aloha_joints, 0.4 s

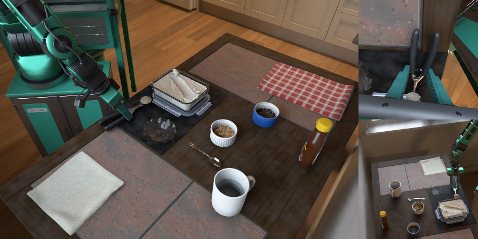R joints -6 24 36 135 -9 24 95, 505 279 781, -24 31 -92, -79 -62 0, 42. Camera 1277 411 1506, -70 6 -71, 9 100 0
[-0.105, 0.417, 0.634, 2.356, -0.160, 0.414, 1.666, 0.33]

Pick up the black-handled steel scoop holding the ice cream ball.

[-0.071, 0.343, 0.649, 2.343, -0.215, 0.472, 1.664, 0.28]
